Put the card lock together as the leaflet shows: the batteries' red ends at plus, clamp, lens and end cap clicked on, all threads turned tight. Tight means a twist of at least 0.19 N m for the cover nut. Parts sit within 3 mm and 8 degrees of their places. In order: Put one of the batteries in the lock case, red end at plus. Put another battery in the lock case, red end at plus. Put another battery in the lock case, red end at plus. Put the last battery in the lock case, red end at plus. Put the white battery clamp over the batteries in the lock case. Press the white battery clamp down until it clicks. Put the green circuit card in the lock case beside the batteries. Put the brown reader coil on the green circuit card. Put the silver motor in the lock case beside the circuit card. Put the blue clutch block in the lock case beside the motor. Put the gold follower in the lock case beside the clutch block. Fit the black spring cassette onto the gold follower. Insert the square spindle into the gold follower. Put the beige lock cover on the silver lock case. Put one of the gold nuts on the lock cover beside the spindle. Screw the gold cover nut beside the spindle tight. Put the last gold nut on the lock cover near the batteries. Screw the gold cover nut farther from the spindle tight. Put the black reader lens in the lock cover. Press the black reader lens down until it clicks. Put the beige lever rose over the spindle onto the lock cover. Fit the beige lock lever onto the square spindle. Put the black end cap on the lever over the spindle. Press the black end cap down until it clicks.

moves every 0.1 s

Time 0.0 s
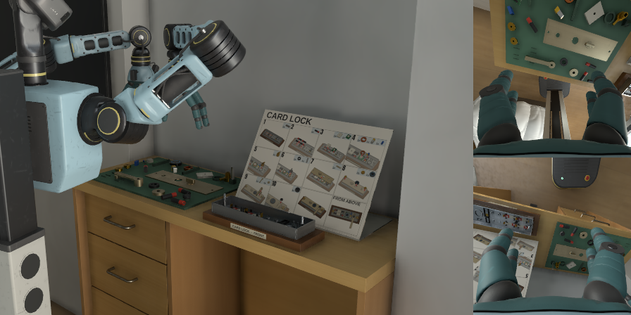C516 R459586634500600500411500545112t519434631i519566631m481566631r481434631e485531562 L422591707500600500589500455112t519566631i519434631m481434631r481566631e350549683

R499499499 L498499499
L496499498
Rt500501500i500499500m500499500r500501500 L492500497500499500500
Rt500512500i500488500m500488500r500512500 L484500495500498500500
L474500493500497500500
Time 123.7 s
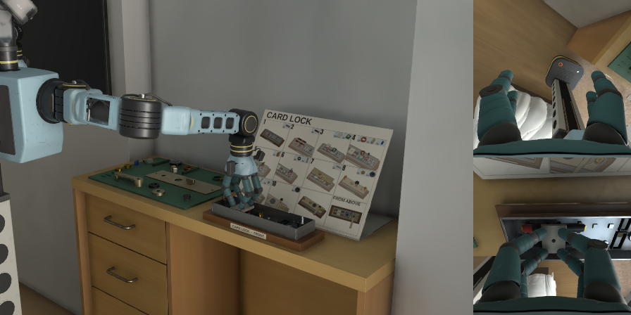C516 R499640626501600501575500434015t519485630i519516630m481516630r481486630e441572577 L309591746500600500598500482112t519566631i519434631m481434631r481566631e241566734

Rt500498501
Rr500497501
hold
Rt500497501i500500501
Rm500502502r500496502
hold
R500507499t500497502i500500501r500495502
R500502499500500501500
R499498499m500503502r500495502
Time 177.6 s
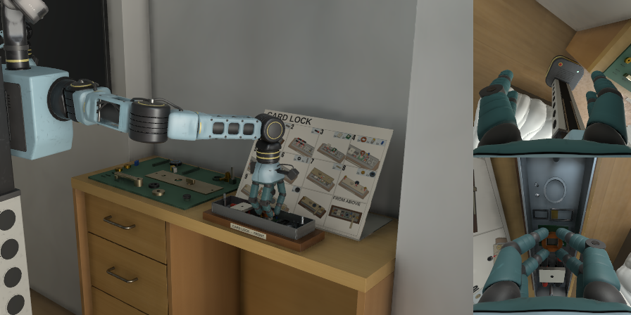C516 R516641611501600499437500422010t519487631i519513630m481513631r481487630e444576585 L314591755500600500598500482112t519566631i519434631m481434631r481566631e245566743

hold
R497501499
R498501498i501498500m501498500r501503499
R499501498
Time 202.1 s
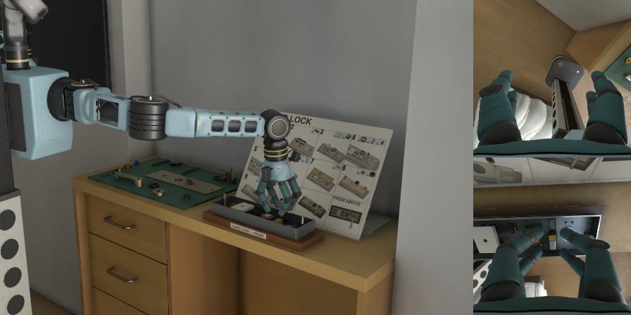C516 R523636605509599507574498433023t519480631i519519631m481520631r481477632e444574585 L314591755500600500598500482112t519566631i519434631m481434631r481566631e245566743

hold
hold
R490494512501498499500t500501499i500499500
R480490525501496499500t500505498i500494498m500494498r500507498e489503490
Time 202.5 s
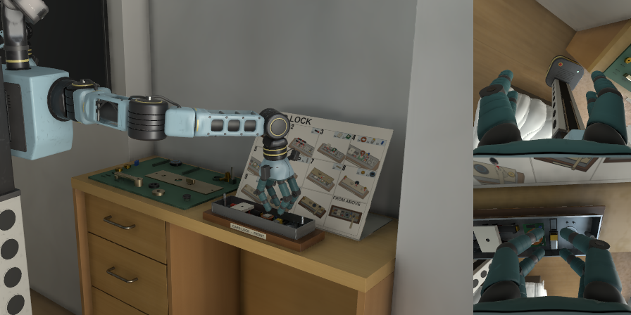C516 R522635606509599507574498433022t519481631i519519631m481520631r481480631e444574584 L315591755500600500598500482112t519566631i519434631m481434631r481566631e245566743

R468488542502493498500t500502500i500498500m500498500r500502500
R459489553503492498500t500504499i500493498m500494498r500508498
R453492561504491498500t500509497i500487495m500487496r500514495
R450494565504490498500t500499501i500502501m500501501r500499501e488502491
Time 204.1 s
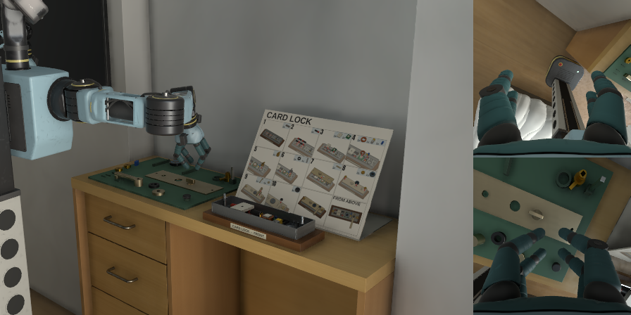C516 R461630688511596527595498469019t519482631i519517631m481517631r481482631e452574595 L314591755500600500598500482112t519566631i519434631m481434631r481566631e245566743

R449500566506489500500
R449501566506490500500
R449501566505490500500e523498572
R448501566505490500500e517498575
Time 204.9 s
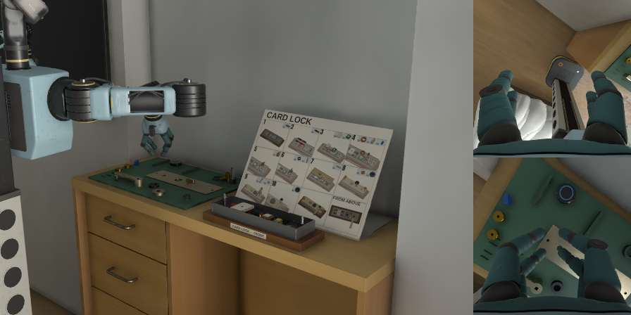C516 R428632732504592538600499491019t519482631i519517631m481517631r481482631e463573641 L314591755500600500598500482112t519566631i519434631m481434631r481566631e245566743

R449504566506490500500
R450505565506490500500
R455506558506491500500
R462507549505492500500
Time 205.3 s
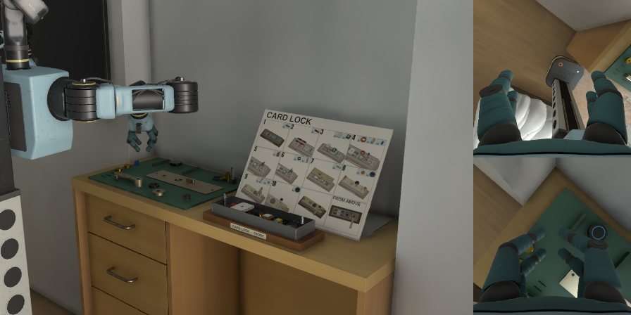C516 R413633752500591542600499502019t519482631i519517631m481517631r481482631e457575664 L314591755500600500598500482112t519566631i519434631m481434631r481566631e245566743

R472507535504494500500
R482507522
R491506511
R496506504
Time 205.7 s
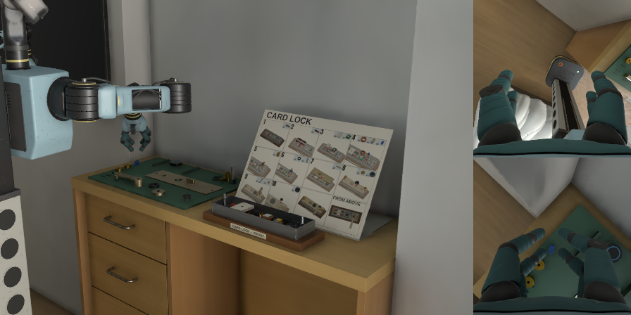C516 R407636760498590544600499506019t519482631i519517631m481517631r481482631e451577673 L314591755500600500598500482112t519566631i519434631m481434631r481566631e245566743

R499504501
R500503500
hold
hold
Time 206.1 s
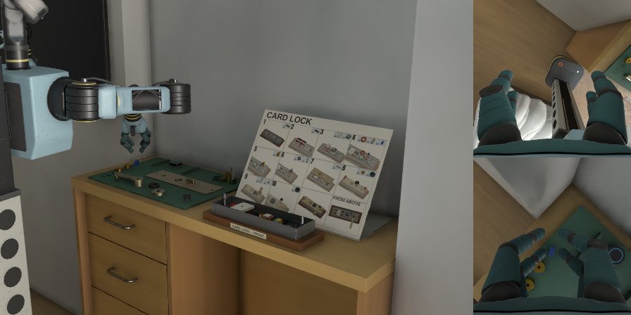C516 R407637760498589545600499506019t519482631i519517631m481517631r481482631e451578673 L314591755500600500598500482112t519566631i519434631m481434631r481566631e245566743

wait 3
R501500498
R502500497
hold
hold
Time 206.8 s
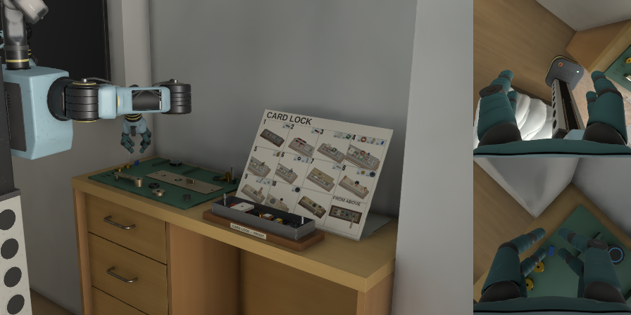C516 R407637760498589545600499506019t519482631i519517631m481517631r481482631e451578673 L314591755500600500598500482112t519566631i519434631m481434631r481566631e245566743

hold
hold
R500504498500504501500
R500508497501508501500
R500511496501512501500
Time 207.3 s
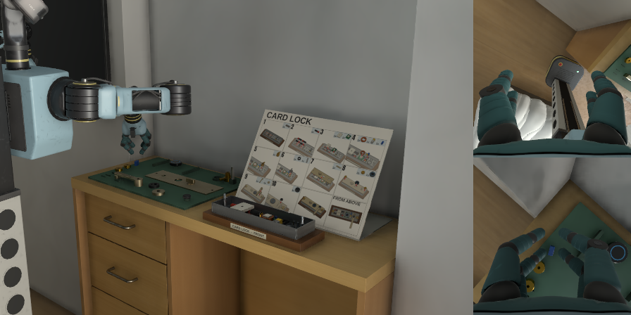C516 R407639760500589545600500501019t519482631i519517631m481517631r481482631e451579673 L314591755500600500598500482112t519566631i519434631m481434631r481566631e245566743

R500512496501513500500e496504505
R500514496500514500500e496504505
R500516496500513500500e495505506
R500515497500510500500
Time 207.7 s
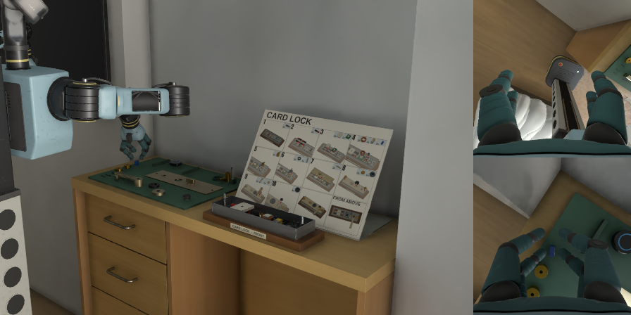C516 R407643759506589545599500485019t519482631i519517631m481517631r481482631e450580674 L314591755500600500598500482112t519566631i519434631m481434631r481566631e245566743

R500512498
R500508498
R500505498
hold
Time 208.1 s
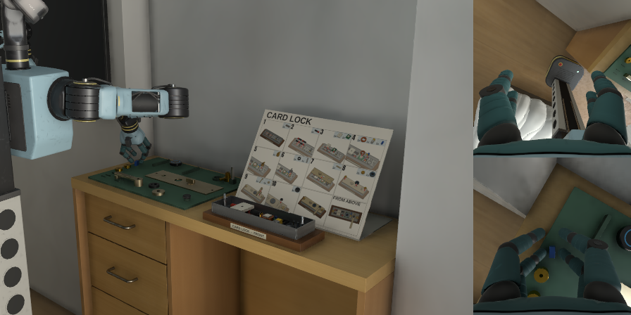C516 R407646758508589545598500482019t519482631i519517631m481517631r481482631e449582675 L314591755500600500598500482112t519566631i519434631m481434631r481566631e245566743

R500501499
hold
Rt500505500i500495500m500496500r500505500
hold
Rt500505500i500495500m500496500
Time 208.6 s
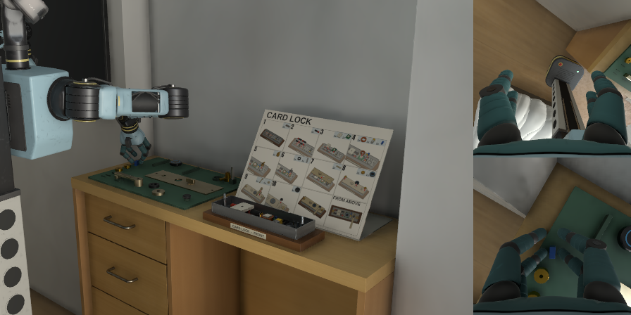C516 R407647759508589545598500482013t519486631i519515631m481515631r481485631e449582675 L314591755500600500598500482112t519566631i519434631m481434631r481566631e245566743

Rt500505500i500495500m500496500r500505500
Rt500505500i500495500m500496500r500505500
Rt500505500i500495500m500496500r500505500
Rt500506500i500495500m500501500r500499500
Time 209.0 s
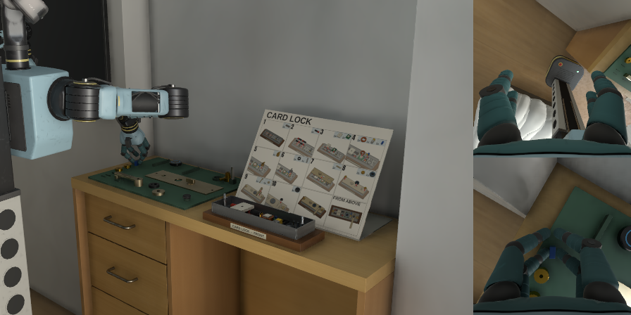C516 R407646759508589545598500482002t519491631i519509631m481512631r481489632e449582675 L314591755500600500598500482112t519566631i519434631m481434631r481566631e245566743

Ri500495500m500501500r500499500
Rt500502499i500497499m500495499r500506498
Rt500504497i500492496m500489496r500511496
Rt500502498i500496498m500493498r500507498
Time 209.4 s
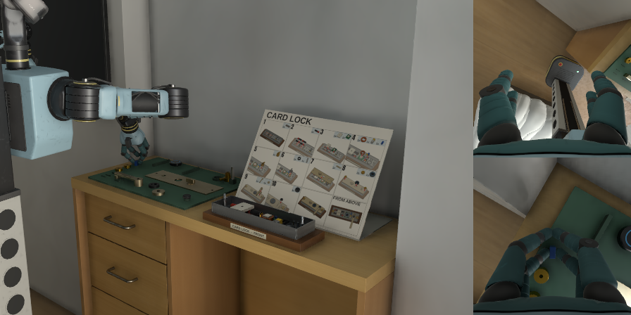C516 R407647759508589545598500482000t519494631i519507631m481512631r481490631e449582675 L314591755500600500598500482112t519566631i519434631m481434631r481566631e245566743

Ri500497498r500506498
hold
Rt500502499
hold
R501497498
R501494498
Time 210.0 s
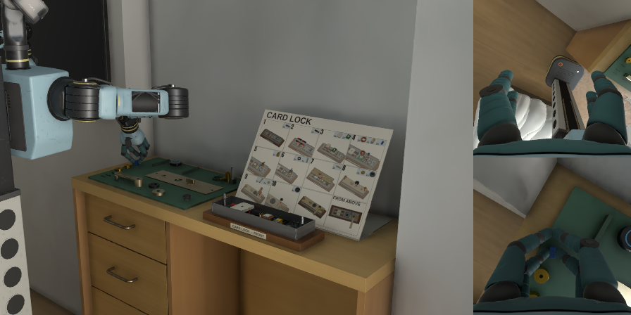C516 R407646759508589545598500482000t519494631i519507631m481512631r481489631e449582675 L314591755500600500598500482112t519566631i519434631m481434631r481566631e245566743

R500491499
R500488499
R500486499
R500484499
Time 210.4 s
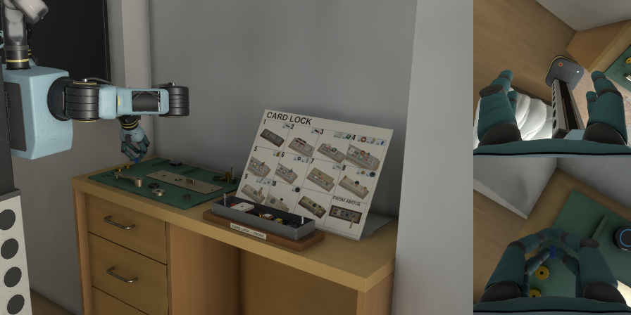C516 R407643758508589545598500482000t519494631i519507631m481512631r481489631e450580674 L314591755500600500598500482112t519566631i519434631m481434631r481566631e245566743

R500487499
R500490499
hold
hold
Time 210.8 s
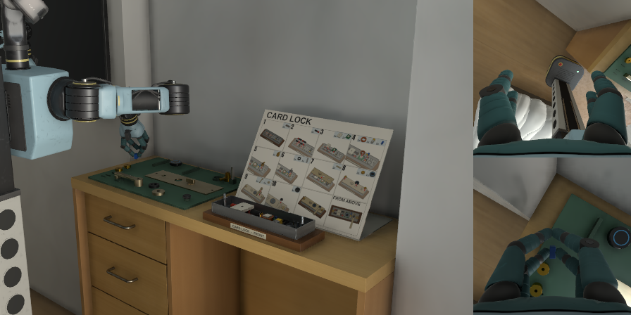C516 R407640759508589545598500482000t519494631i519507631m481512631r481489631e450579674 L314591755500600500598500482112t519566631i519434631m481434631r481566631e245566743

hold
hold
R507488490501501501500
R515477480501502501500
R528471464501504501500
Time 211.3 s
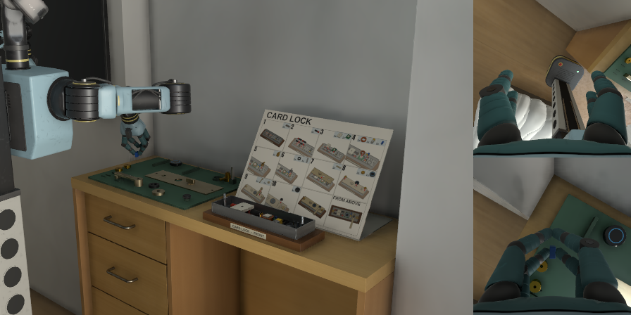C516 R409637757508589545598501481000t519494631i519507631m481512631r481489631e452577672 L314591755500600500598500482112t519566631i519434631m481434631r481566631e245566743

R539472451501505501500
R547476441502506501500
R551481436502506501500
R552485434502506502500
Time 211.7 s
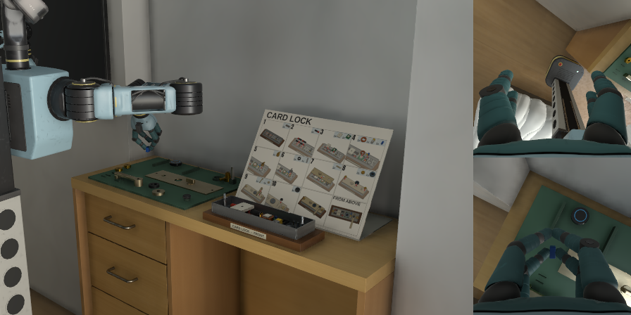C516 R423628740509588547597503476000t519494631i519507631m481512631r481489631e461574651 L314591755500600500598500482112t519566631i519434631m481434631r481566631e245566743

R553488433501507502500
R554490434501507501500
R555492434501507501500
R555493435502507501500
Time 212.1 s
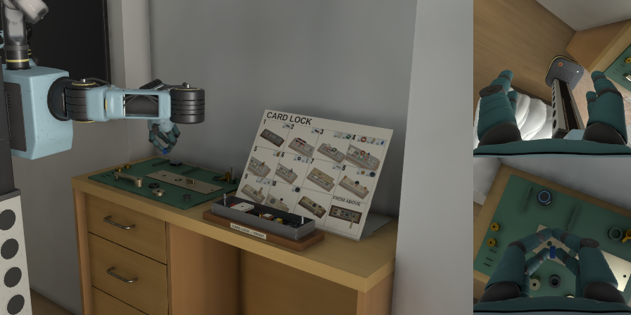C516 R441625719511587549595505469000t519494631i519507631m481512631r481489631e463574621 L314591755500600500598500482112t519566631i519434631m481434631r481566631e245566743

R555495435502507501500
R554496434502507501500
R553497432501507501500e455502429 Le502499501
R551497431501507501500e451505436
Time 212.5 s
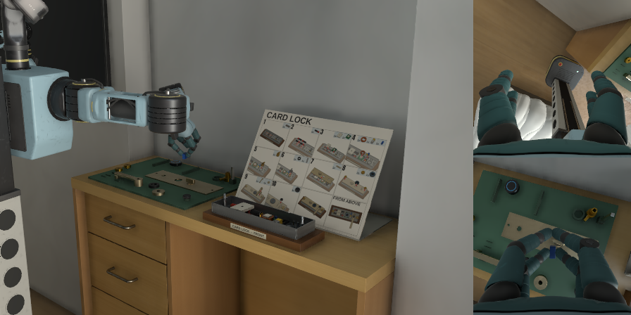C516 R459623698514586550592507462000t519494631i519507631m481512631r481489631e452573594 L314591755500600500598500482112t519566631i519434631m481434631r481566631e245566743

R550498430502507501500
R550499431502507501500
R550500431502507501500
R551501432502507500500e462506474
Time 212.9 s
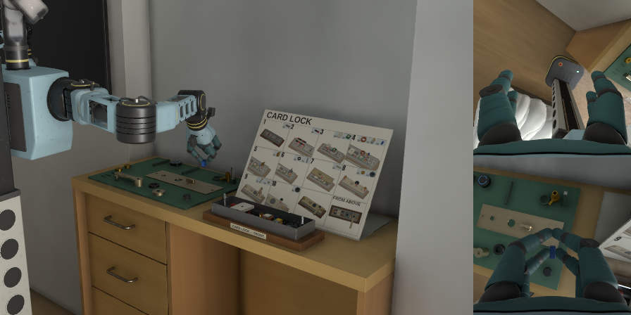C516 R475623676516584551589510455000t519494631i519507631m481512631r481489631e436575578 L314591755500600500598500482112t519566631i519434631m481434631r481566631e245566743

R552502432502507500500e469509481
R552503432502507500500
R552504432502507500500
R552505433502507500500
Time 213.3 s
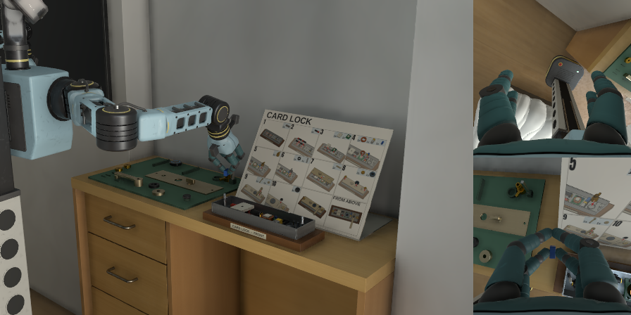C516 R493624654519583552585512449000t519494631i519507631m481512631r481489631e427577572 L314591755500600500598500482112t519566631i519434631m481434631r481566631e245566743

R552506434502507500500e497508499
R552507434502507500500e504510503
R552509434502507500500
R551512435502507500500
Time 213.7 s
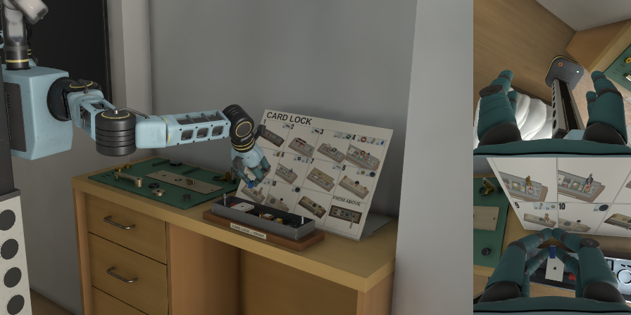C516 R510626633523581553581514444000t519494631i519507631m481512631r481489631e428580573 L314591755500600500598500482112t519566631i519434631m481434631r481566631e245566743

R550515436502507500500
R544519444502507499500
R536521454501506499500
R524520469
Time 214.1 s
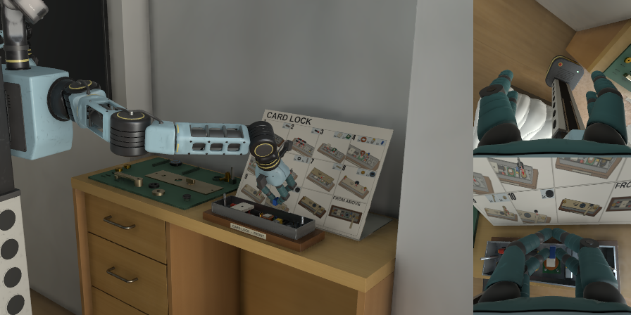C516 R525632614526580555577517439000t519494631i519507631m481512631r481489631e435581578 L314591754500600500598500482112t519566631i519434631m481434631r481566631e245566743

R514516482
R506512492e507506506
R502508498
R500506499
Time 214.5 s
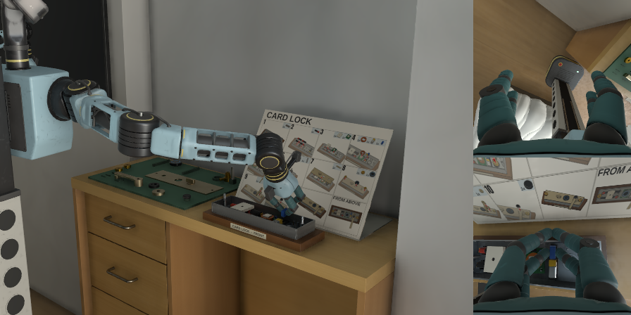C516 R529637610527580554576516438000t519494631i519507631m481512631r481489631e438582581 L314591755500600500598500482112t519566631i519434631m481434631r481566631e245566743

R500504499
R499502500
R499501500
hold
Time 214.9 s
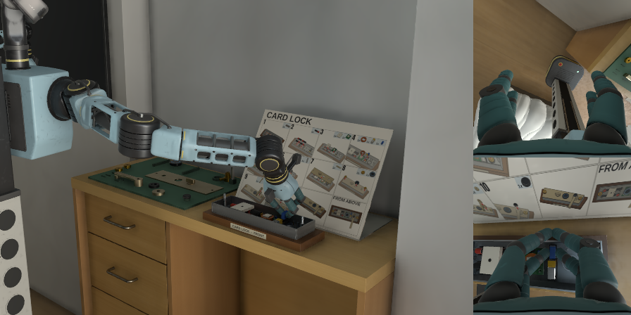C516 R529638610527580554576516437000t519494631i519507631m481512631r481489631e438583581 L314591755500600500598500482112t519566631i519434631m481434631r481566631e245566743

hold
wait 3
R498499501
hold
R498499501
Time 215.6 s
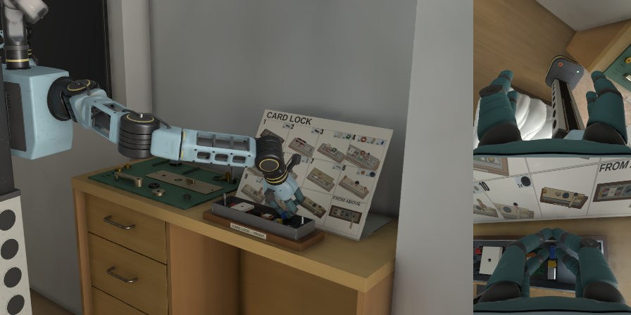C516 R529638610527580553576516437000t519494631i519507631m481512631r481489631e438583581 L314591755500600500598500482112t519566631i519434631m481434631r481566631e245566743

hold
hold
R499500501500500502500
R499501502499499503500
R499502502499499504500
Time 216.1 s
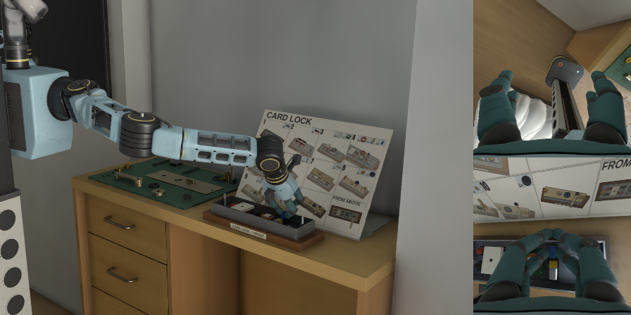C516 R529638610525581553576517437000t519494631i519507631m481512631r481489631e439583581 L314591754500600500598500482112t519566631i519434631m481434631r481566631e245566743

R499504502
R499504501
R499504500
R499502499
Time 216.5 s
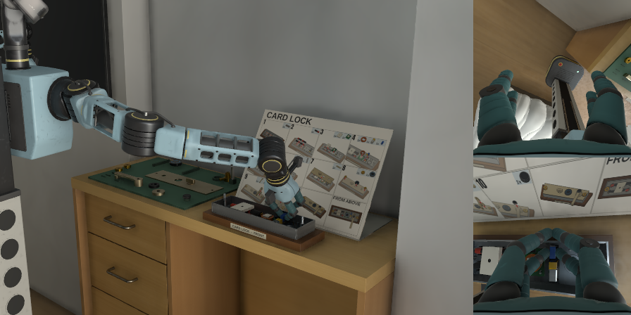C516 R529640610524581553576518438000t519494631i519507631m481512631r481489631e440582582 L314591755500600500598500482112t519566631i519434631m481434631r481566631e245566743

R499501499
R499500497
R499500496
R498500497498500500500
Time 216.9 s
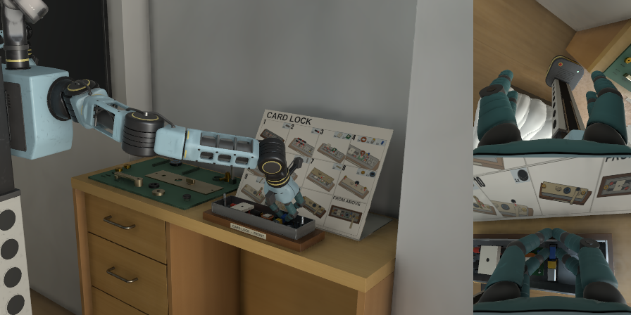C516 R529640610524581553576518438000t519494631i519507631m481512631r481489631e441583583 L314591755500600500598500482112t519566631i519434631m481434631r481566631e245566743

R498501499495500499500
R498501502492500498500
R498502504489500498500
R498503505487500498500
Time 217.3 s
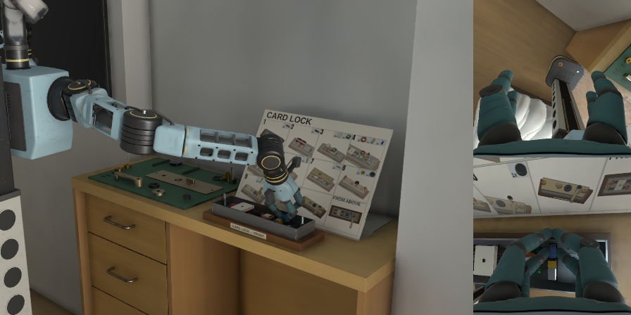C516 R529641610525586545576511436000t519494631i519507631m481512631r481490631e440581582 L314591755500600500598500482112t519566631i519434631m481434631r481566631e245566743

R499502506487500498500
R499501504491500498500
R499501503m500494498
hold
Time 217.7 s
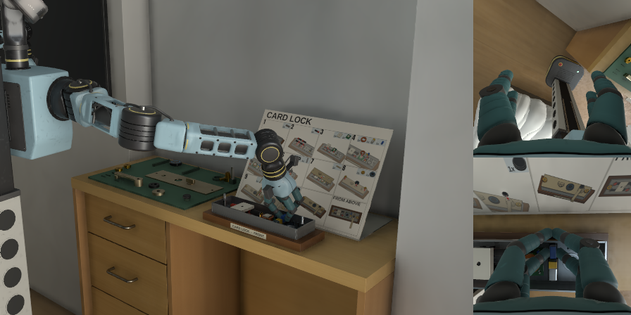C516 R529641611527589536576503435000t519494631i519507631m481512631r481490631e439579581 L314591755500600500598500482112t519566631i519434631m481434631r481566631e245566743

hold
hold
R499497501
R499493500
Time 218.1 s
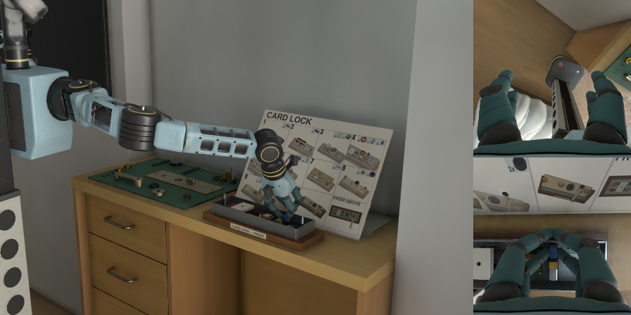C516 R529641611527589536576503436000t519494631i519507631m481512631r481490631e439579581 L314591754500600500598500482112t519566631i519434631m481434631r481566631e245566743

R499491500504501499500
R499492499508502497500
R499494499508502497500
hold
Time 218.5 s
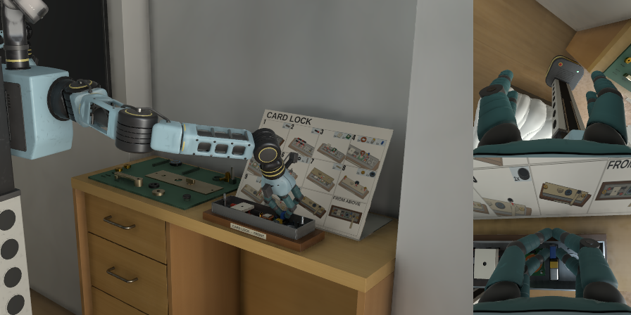C516 R529639611529586542575506435000t519494631i519507631m481512631r481490631e437580580 L314591755500600500598500482112t519566631i519434631m481434631r481566631e245566743

R499498499502501499500
hold
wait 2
R499500499
R499500499501500499500
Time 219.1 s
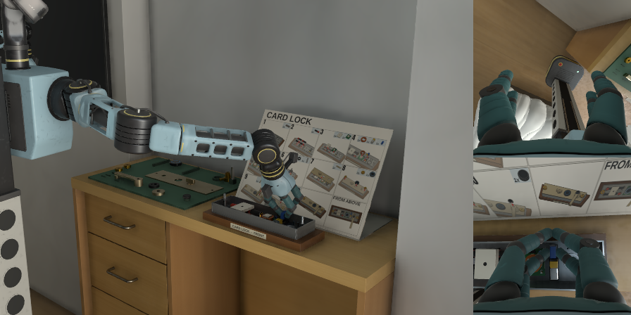C516 R529639611530585542575506434000t519494631i519507631m481512631r481490631e437580579 L314591755500600500598500482112t519566631i519434631m481434631r481566631e245566743

R500501499
R499502499
R499503499
R499503499
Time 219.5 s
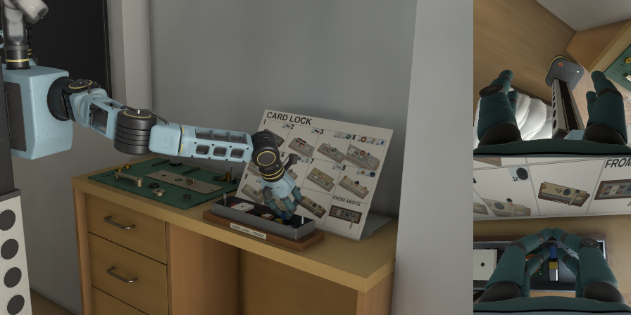C516 R529640611531585543575506434000t519494631i519507631m481512631r481490631e437581579 L314591755500600500598500482112t519566631i519434631m481434631r481566631e245566743

R499502499
R499501499
R499500497
R499500496
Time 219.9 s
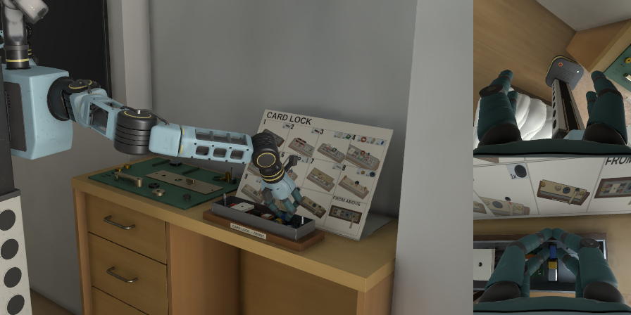C516 R529641610531585543575506434000t519494631i519507631m481512631r481490631e437581579 L314591755500600500598500482112t519566631i519434631m481434631r481566631e245566743

R499500497498500500500
R499500499495500499500
R499501502492500498500
R498502504489500498500
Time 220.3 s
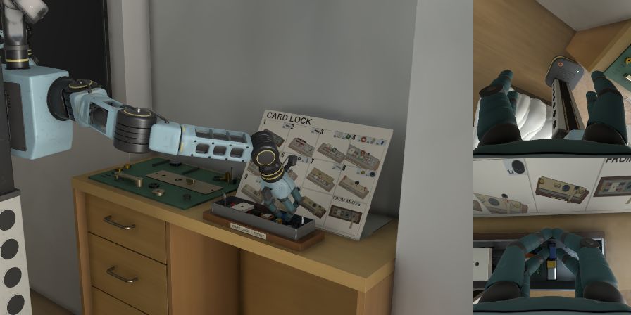C516 R529641610532587538575502434000t519494631i519507631m481512631r481490631e437580579 L314591755500600500598500482112t519566631i519434631m481434631r481566631e245566743

R498502505487500498500
R499502506487500498500
R499501505491500498500
Re500500500
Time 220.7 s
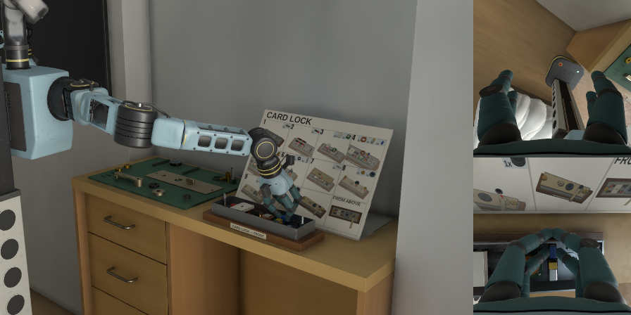C516 R529642612534590527575491434000t519494631i519507631m481512631r481490631e437577579 L314591755500600500598500482112t519566631i519434631m481434631r481566631e245566743

hold
hold
hold
hold
